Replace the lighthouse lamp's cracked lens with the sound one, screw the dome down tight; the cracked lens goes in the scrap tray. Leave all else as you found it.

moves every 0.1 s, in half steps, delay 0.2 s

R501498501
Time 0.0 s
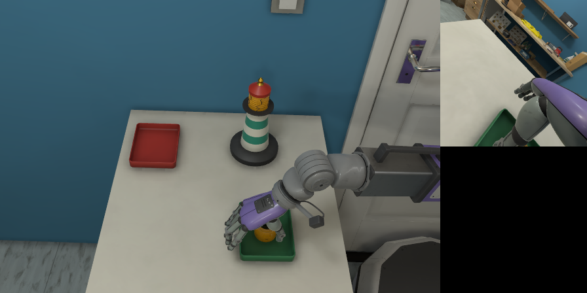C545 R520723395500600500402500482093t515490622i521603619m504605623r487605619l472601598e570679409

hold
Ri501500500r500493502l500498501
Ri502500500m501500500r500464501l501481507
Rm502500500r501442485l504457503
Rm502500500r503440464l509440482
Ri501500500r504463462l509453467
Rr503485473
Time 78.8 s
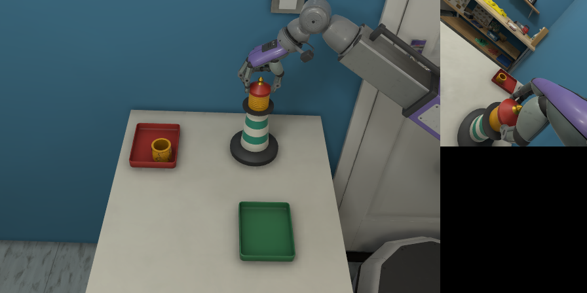C545 R526686487501600499402501520049t515515622i524579623m505579623r491530574l483531565e575647478

R501498501501632499500t501516496i498490499m500489498r500499496l501500496
R501498501501632499500t500511498i499493500m500492499r500499496l500500497
R501498501501626499500t500507499i499495500m500494499
R501498501501594499500t500503500i500498500m500498500r500500501l500500501
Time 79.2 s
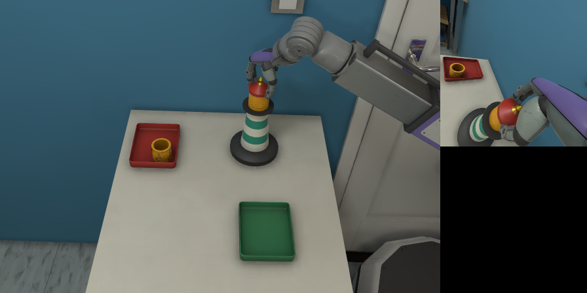C545 R526686487500600499454501589050t516515622i524579623m506580623r492529569l484531559e564646460

R501498501501556499500t500501500i500501500m500501500r500501502l500500502
R503498500501514499500t501501500
R503498500501480499500t501501500i500501500m500501500
R501500501500434500500t501500500i500501500m500501500
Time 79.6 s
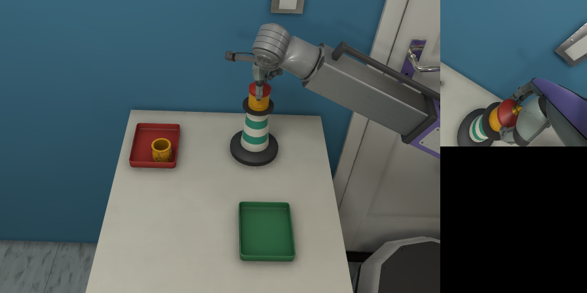C545 R526686487499600499518501598053t515512622i524580623m506580623r492529569l483531559e548646456

R501500501500396500500t500498500i500503500m500503500
R503498500500374500500t499494500i500507500m500506500r500500503l500500503
R503498500500370500500i500507500m500506500r500501503l500500505
R500498500499368501500t499497500i500504500r500500504l499500504
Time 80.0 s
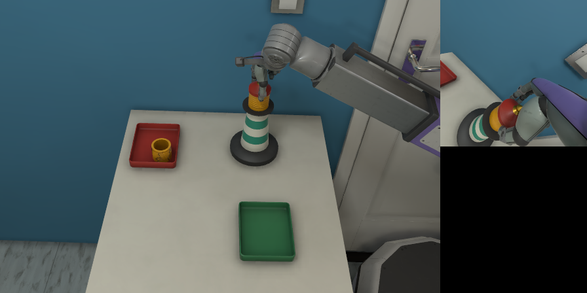C545 R526686487500600499481501598056t516511623i524582623m506582623r492529570l483531560e557646457

R500498500500368503500t499500500i499500500m500501500r500501503l500500505
R501496501498368504500r500501503l500500505
R503496500497370503500t500504500i500501500m500498500r499502504l499502506
R501498501497370503500t500506500i500498500m500495500
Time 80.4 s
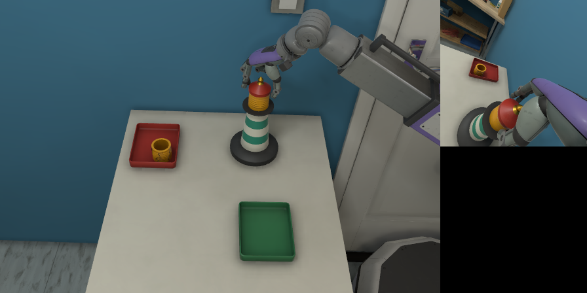C545 R526686486501600500407501536066t515507623i524588623m506588623r492530575l483531566e574647475

R500498500499374501500i500494500
R501498501499404501500i500491500m500495500
R501496501499442501500i500497500m500495500
R501498501497474500500t500497500i500497500
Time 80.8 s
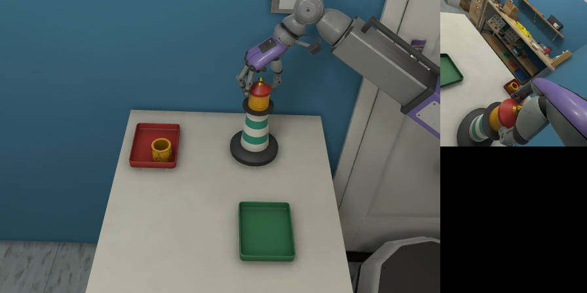C545 R526686486501600501407501462058t515511623i523585623m506584623r491532579l482532570e570647491

R500498500497492500500t500507499i500497500m500496499r500499498l501500500
Rt502527494i499487499m500487496r501499496l501499497
Rt504543485i498478497m500478493l501499496
Rt504542485i498478497m500478493r500499496l502499496
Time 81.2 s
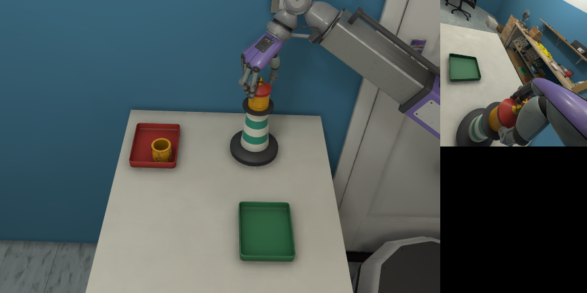C545 R526686486500600500421500439054t515512623i524580623m506580623r491532579l482533570e566646496

R501498499500506500500t504538487r500499496l502500496
R501498499500516500500t503533489i498480497m500480494r500499496l501500496
R501498499500546500500t502528492i499484498m500484496r500499496l501499496
R501498499501588499500t502521495i499488498m500488497r500499496l501499496
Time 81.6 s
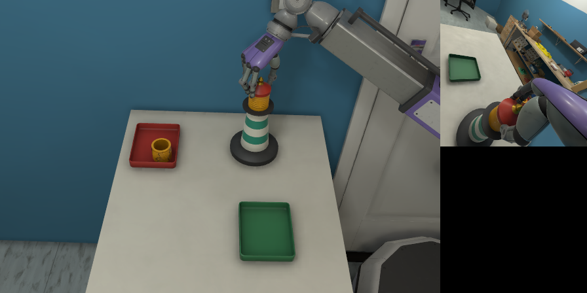C545 R526686487500600499420500440049t515515622i524579623m506578623r492530574l483531565e566646496

R501498499501618499500t502515497i499492499m500491498r500499496l500500496
R501498499501630501500t502511498i499494500m500493499r500499496l500500497
R503498500501632501500t502508498i499495500m500494499r500499496l500500498
R503498500501632501500t502506499i499496500m500495500r500500496
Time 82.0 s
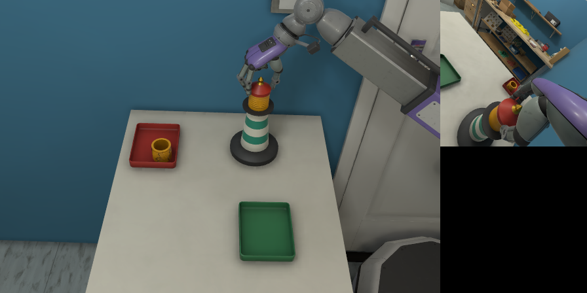C545 R526686487501600500401501486050t514514622i524579623m506579623r492529569l484531559e573647486

R500498500503634500500i499495500l500500501
R500498500503632500500t502510499i499493500m500492499
R500498500501634499500t502513498i499492500m500491498r500501498l500500501
R503498500501632499500r500500497l501500500
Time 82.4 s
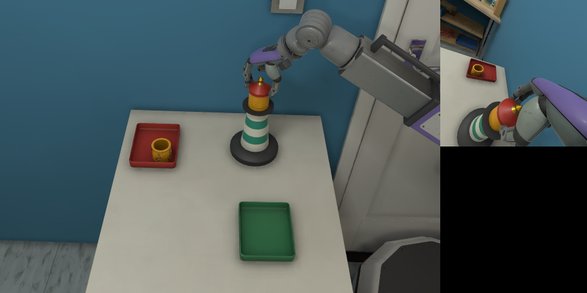C545 R526686487500600499427501568051t515513622i524580623m506579623r492529566l483531557e570647466

R501498499501612499500t501507499i500497500m500496499r500500499
R501498499501576499500t499500500i500501500m500501500r500500501l500500501
Rt500499500l500500501
R501498501500498497500i500501500m500501500
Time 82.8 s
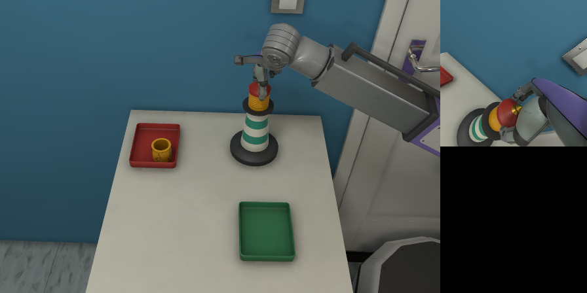C545 R526686487499600499504501600051t515513622i524579623m506579623r492529565l483531557e552646456

R501498501499456499500t501499500i500501500
R500498500500414500500t501498500i500501500m500501500
R503498500500382500500t500495500i500505500m500505500
R503498500501372501500i500506500m500508500r500500504l500499504
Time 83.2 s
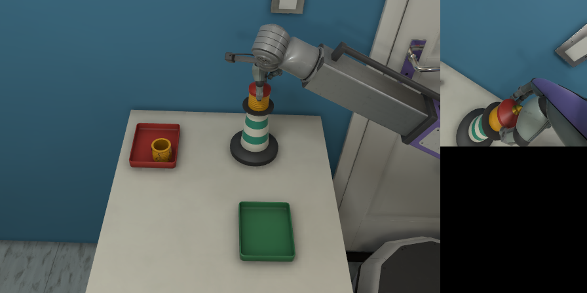C545 R526686487500600499508501600055t515512622i524581623m506581623r492529566l483531558e550646456

R501498501500368503500t500498500m500506500r500499506l500501508
R501498501500368503500m500502500r499502509l500501507
R501498501499368501500r499502505
R501498501497368503500r499502504l500501502
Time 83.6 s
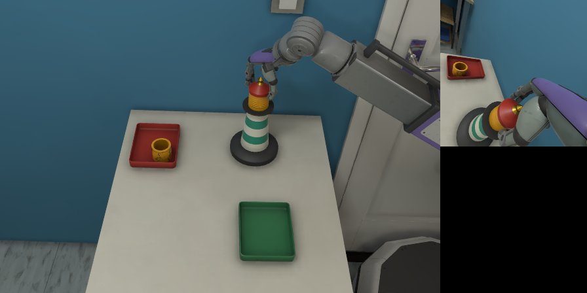C545 R526686486501600500432501573066t515507622i524587623m506588623r492529570l483530562e569647464

R501498501497368503500t500505500m500497500r500501503l500501506
R501498501497368503500t500506500i500496500m500495500
R501496501499388501500t500504500i500493500m500495500
R501496501499424501500t500502500i500492500m500495500
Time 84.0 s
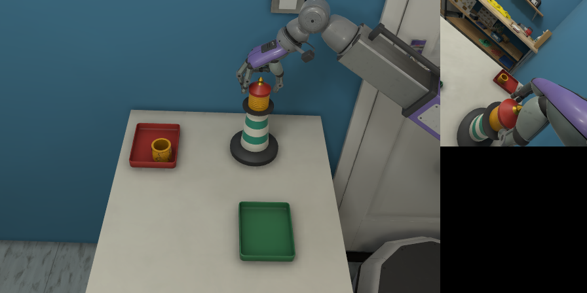C545 R526686486501600500400501493064t515508622i524587623m506587623r491531577l483532567e573647483

Rt500497500i500498500m500495500
R500500500497502500500i500502500
R501500501499544499500t501516497i499494500m500492498r500500497l500500499
R503500500500588500500t503536491i498483499m500483495r500499496l501500497
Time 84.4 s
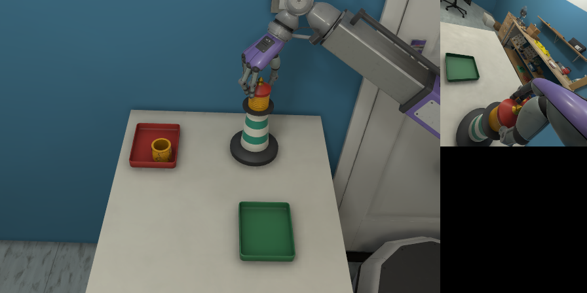C545 R526686486500600500419500441055t515510623i524581623m506580623r492531579l482532570e567646495

R503498500500618500500t505547482i498475496m499475491r500499496l501499496
R503498500501628501500t505544483r500499496l502499496
R501498499501632501500i498475495m500474491r500499496l501499496
R501498499501634501500t506540485i497477496m501477493r500499496l501499496
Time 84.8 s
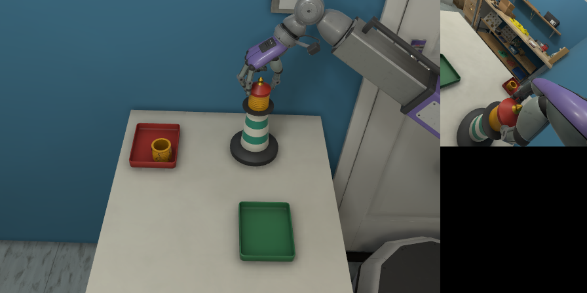C545 R526686487501600499400501498049t514515622i524579623m505579623r492530575l483531567e574647481

R500498500501632501500t505534489i497481497m501481495r500499496l501499496
R500498500501632499500t505526493i497486499m500485497r500499496l501500496
R500498500501632499500t504517496i498491499m500490498r500499496
R500498500501632499500t504512498i498493500m500492499r500499496l500500498
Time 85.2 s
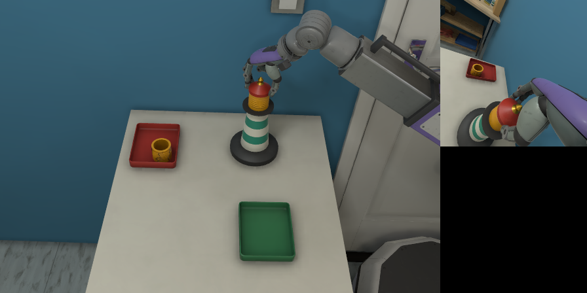C545 R526686487500600499427501569049t513515622i525579623m506579623r492529571l484530562e570647466

R500498500503614500500t502506499i499496500m500496499r500500499l501500500
R500498500501576499500t499501500i500499500m500499500r500501502l500500502
R500498500501534499500t500501500i501500500m501500500l500500502
R500498500501500499500t500501500i501501500m500501500
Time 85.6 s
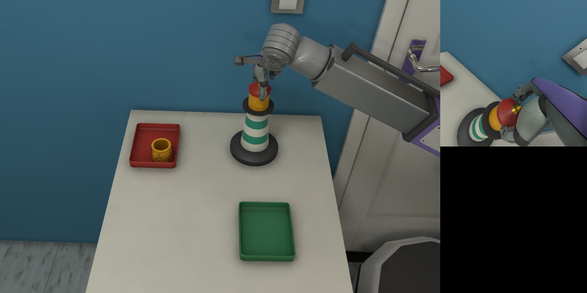C545 R526686487499600499504501600051t514514622i524580623m506579623r492528568l484530559e552646456

R500498500500458500500t501500500i500501500
R500498500500412500500i500501500m500501500
R501498501500382500500t500496500i500505500m500504500l500500501
R503498503500370500500t501492500i499508500m500508500r500501503l499501505
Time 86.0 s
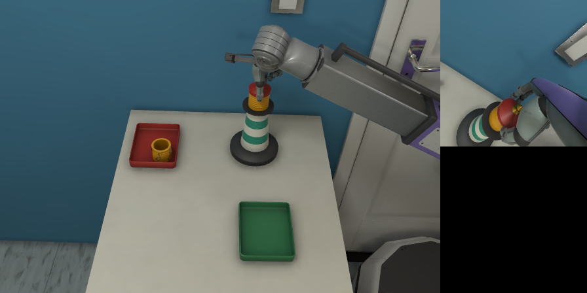C545 R526686487500600500509500600054t513512622i525582623m506582623r492529570l484530560e550646456

R501498501499368501500t501494500i499506500m500506500
R503498500500368503500t501498500i499502500m500503500r499501503l500500505
R503498500500368503500t500502500i500499500m500499500r499501503l500500504
R501496501498370504500i500498500r499501503l500501503
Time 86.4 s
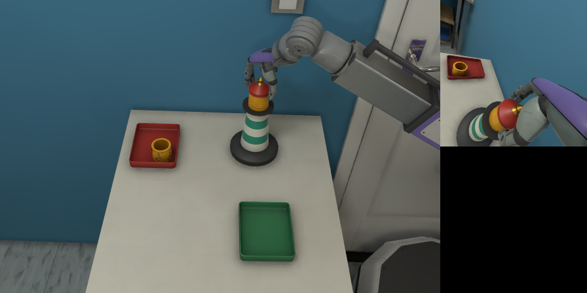C545 R526686487502600499432502573068t514506622i524589623m506588623r492530573l483530564e568647464

R501496501497368503500t500505500m500497500r500501503l500502504
R501498501499368501500t500505500i500496500m500495500
R501498501499386501500i500495500m500495500r500500501
R501496501497424503500i500495500m500495500
